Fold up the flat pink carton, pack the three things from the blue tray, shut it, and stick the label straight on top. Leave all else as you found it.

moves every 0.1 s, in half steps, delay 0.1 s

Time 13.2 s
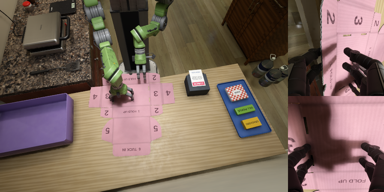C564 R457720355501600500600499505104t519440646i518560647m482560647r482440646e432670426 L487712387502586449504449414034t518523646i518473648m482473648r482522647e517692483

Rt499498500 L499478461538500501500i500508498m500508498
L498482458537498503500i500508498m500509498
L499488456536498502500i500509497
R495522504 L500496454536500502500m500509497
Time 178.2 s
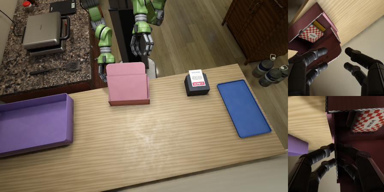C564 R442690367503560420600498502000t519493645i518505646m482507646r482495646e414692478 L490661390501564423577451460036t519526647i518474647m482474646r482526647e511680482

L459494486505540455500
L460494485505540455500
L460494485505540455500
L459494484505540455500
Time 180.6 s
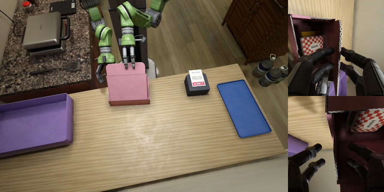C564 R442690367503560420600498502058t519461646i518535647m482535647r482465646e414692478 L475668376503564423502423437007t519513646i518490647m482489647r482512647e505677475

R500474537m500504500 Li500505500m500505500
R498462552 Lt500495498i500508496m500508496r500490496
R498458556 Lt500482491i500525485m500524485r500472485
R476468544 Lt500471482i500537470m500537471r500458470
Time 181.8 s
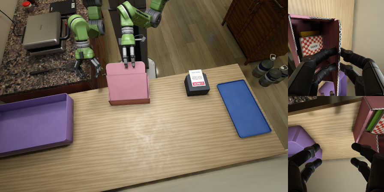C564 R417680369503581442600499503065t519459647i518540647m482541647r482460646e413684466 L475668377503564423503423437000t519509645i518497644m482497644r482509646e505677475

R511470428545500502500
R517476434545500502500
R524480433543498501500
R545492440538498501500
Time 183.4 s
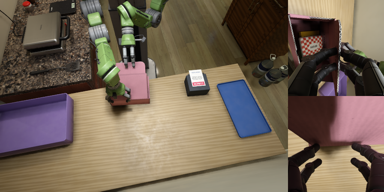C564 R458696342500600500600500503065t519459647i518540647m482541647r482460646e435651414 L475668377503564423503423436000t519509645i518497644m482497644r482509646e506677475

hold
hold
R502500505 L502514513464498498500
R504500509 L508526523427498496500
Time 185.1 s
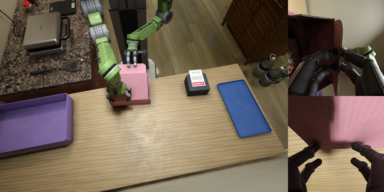C564 R459696343500600500600500503065t518459647i518540646m482541647r482460646e435652414 L475681383503483402500402517000t519509645i518497644m482497644r482509646e527691500

R504506497i500502501 L505526487509500500500t500501500i500499500m500499500r500501500
R504506500 L502526488513500501500t500501500
Ri500504501 L500524488516500500500t500501500i500498500m500498500r500500499
R501508503i500505501 L500524491521500500500t500501499i500497500m500497500r500500499
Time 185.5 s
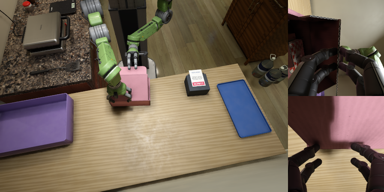C564 R460696343501600500600499503063t518459647i518538646m482541647r482460646e435651414 L476685381503488401500401512001t519513646i518496644m482496644r482513647e526691500

Ri500506501 L500522491528498500500t500508500i500486501m500486501r500507500
R500508504 L502520492537498500500t500513500i500483501m500484502r500510500
R499508506i500506501 L501516494545500502500t500514501i500485502m500486502r500510500
R501510507i500507501 L501516498552500502500t500511501m500492502r500506500
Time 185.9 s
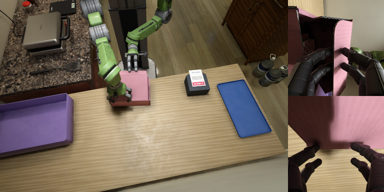C564 R460696343501600500600499503064t518459647i518539646m482541647r482460646e435651414 L476690380504511401501401489024t519523646i518483645m482483645r482524646e525689499

R502512508 L499516502556500502500t500501501i500496501m500495501r500504500
R501514510i500507501 L500514504556500502500t500497500i500503499m500503499r500496500
R501514510 L498512503550500501500t500491498i500510497m500509497r500489498
R501514510i500508501 L498512503538500501500t500492498i500511496m500511496r500489498
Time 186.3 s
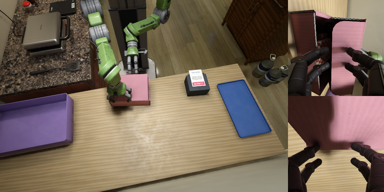C564 R460697343501600499600499503064t518459647i518539646m482541647r482460646e435652414 L476694381503543410502410457033t519527646i518478646m482478646r482527645e521687496

L497508501525500500500t500494499i500509497m500509497r500489498
L497504501513500501500t500496500i500506498m500506498r500491498
R502506505i500508501 Lt500496500i500505499m500505499r500492498
Lt500509504i500488504m500488504r500509504
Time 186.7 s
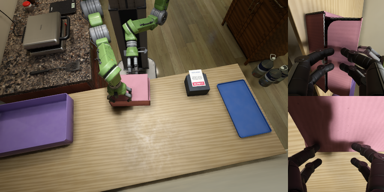C564 R460698344501600500600499503065t518459647i518541647m482541647r482460646e435653415 L476696382503559420503419441010t519515643i518489643m482489643r482514643e516686491

Lt499513505r500511504
Lt499516506r500512504
Lt499514504m500494501r500510502
Lt500512503r500508502
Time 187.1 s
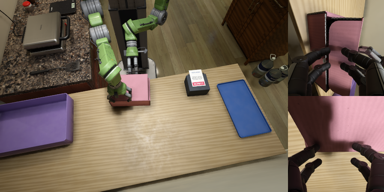C564 R460698344501600500600499503066t518459647i518541647m482541647r482460646e435653415 L476696382503560420503420440024t518519645i518479646m482479646r482519645e516686491

Lt500511503
Lr500505502
Lr500504501
hold
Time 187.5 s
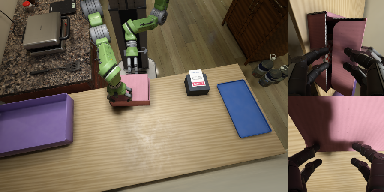C564 R460697344501600499600499503066t518459647i518541647m482541647r482460646e435653415 L476696382503560420503420440031t518524647i518478647m482477647r482524647e516686491

Lr500502500
hold
R502510505 L500506496501502498500t500506501r500501500
R500514504501502503500 L503520495503504499500
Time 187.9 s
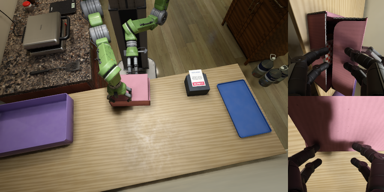C564 R460697344501600499600499503066t518459647i518541647m482541647r482460646e435653415 L476696382503560420503420440031t518525647i518478647m482477647r482525647e516686491

R500520504 L504530497506504501500t500505501r500499500
R501522507i500506500 L502530501509504500500t500504501r500498500
R500522509 L500526504509502500500r500498500
R500522509 L500522509509500500500t500504501
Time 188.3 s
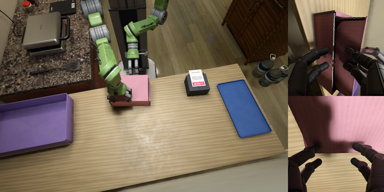C564 R459699344501600500600499502067t518459647i518542646m482541647r482460646e435653415 L477702383501563423501423437031t519524647i518478647m482477647r482524647e517686492

R500522509t500499500i500505501 L499516506507500499500r500499500
hold
R501516507i500504501 Lt500505501
Rt500499500 L499496497r500501500
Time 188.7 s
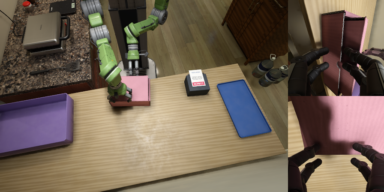C564 R459700344501600500600499502067t518459647i518542646m482541647r482460646e435654416 L477705385502566425501425434029t519523647i518478647m482477647r482522647e517686492

hold
Ri500504502
Rt500499500 L499494497502500501500
Ri500503502 L503478502507500499500
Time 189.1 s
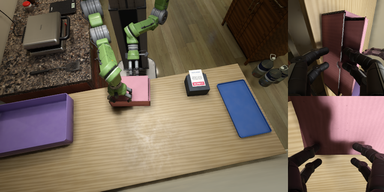C564 R460700344501600500600499502067t518459647i518542646m482541647r482460646e435654416 L477705385501567426502426433029t518523646i518478647m482477647r482522646e517686492

L509458508514502499500r500502500
L515448502525502500500
L517450491537502500500
L509466475544502499500t500498499r500499500
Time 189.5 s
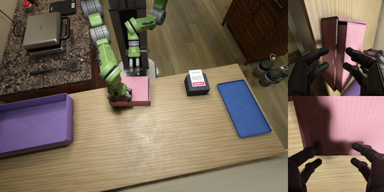C564 R459701345501600500600499502067t518459647i518542647m482541647r482460646e435655416 L479696385501579439501439421035t518528648i518478647m482477647r482524646e511682484

R497506505499500502500i500503501 L504488464546500500500t500496499r500499500
R485488510 L500514475534500501500t500495499
R469464515 L499534497521500500500
R461444517499502502500i500499499 L500536509510500499500
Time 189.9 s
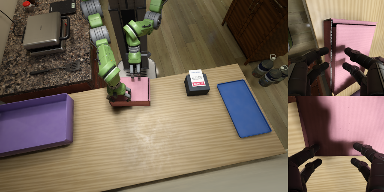C564 R457699345501600500600499501070t518459647i518544648m482541647r482460646e434655417 L480698380500592460500460408030t518524647i518477647m482477646r482523646e506676470

R460442519i500497499 L501528510
R473460512i500497499 L500528509500500500500
L500526504
L500518500
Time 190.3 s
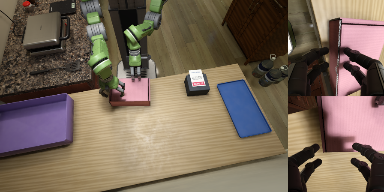C564 R451690348501600499600499501067t518459647i518542647m482541647r482460646e431652419 L480704382500593462500462407030t518523647i518477647m482477646r482525647e506678471

Lr500497500
L501504503
Lr500498501
R497498505t500502500i500498500m500498500r500502500 L500500504t500498500i500502500m500502500
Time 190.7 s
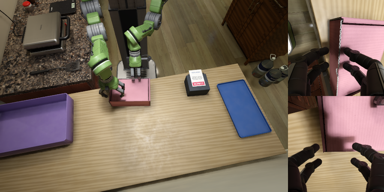C564 R451690348501600500600499501067t518459647i518542647m482541647r482460646e431652418 L480705382500592462500462408030t518523647i518477647m482477646r482524647e506679471

R475500516501502487500t500508500i500492500m500492500r500508500e474504518 L500474504t500499500i500501500m500501500r500499500e499500497
R451500530500502472500t500512500i500488500m500488500r500512500 L500442504500500500500t500492498i500511497m500511497r500488497
R436498540500500463500t500512500i500488500m500488500r500512500 L494428494490508501500t500483494i500524490m500524491r500476490
R435498542500500463500t500512500i500488500m500488500r500512500 L489440482477516503500t500477490i500533484m500532484r500467484
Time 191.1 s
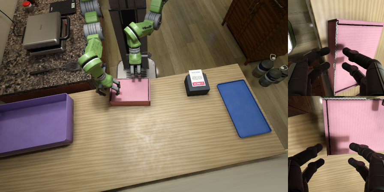C564 R443690352517599500599483500047t518469647i518532647m482531647r482469647e421656424 L480696382498591459499459409012t518515645i518487644m482487644r482514644e506677470

R459496528500500475500t500508499i500489498m500489498r500511498 L487466465465524505500t500504502i500494503m500494503r500505503e511512522
R487498511t500501500i500498500m500499500r500501500 L487492454455530507500r500513506
R503500502500500500500t500501500i500498500m500498500r500501500 L488506447449534508500t500511504i500484506
R504500500t500513496i500483495m500483495r500517495 L487506449450534511500t500505501i500492502
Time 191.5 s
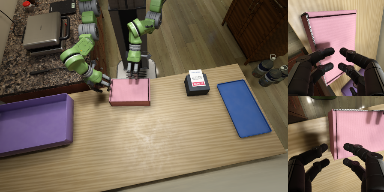C564 R438690356528596499596472500033t518475646i518524646m482524646r482477646e416659427 L476692373487578439485438423015t518517646i518486646m482485646r482515646e508679473

Rt500501500i500499500m500499500r500500501 L491502467466522508500
Rt500506499i500491498m500492498r500508498
Rt500494502i500508502m500508502r500492502
Rr500495501
